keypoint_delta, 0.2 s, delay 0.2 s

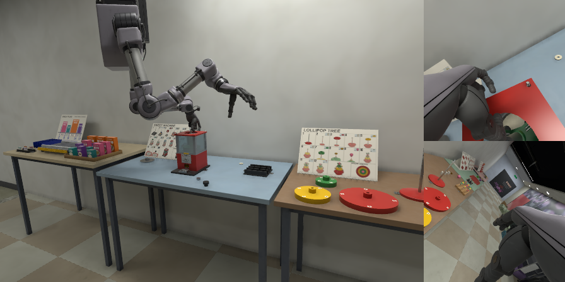R 124 90 1078, 13 92 -36, 83 -30 -46, 96, tips 15 -12 123, 26 105 124, 5 106 125, -16 106 122, -40 102 103. L -125 277 1730, -2 98 -21, -32 -21 -93, 25, tips 15 -19 108, 23 -74 110, 5 -45 69, -11 -40 63, -27 -38 57. Base. Camera 524, -1 20 98, 100 4 0

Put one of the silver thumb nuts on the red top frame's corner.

R500500500t500500500 L512475525501501504498499496t500500500i500500500m500501504r500500503l500500502 B500500500
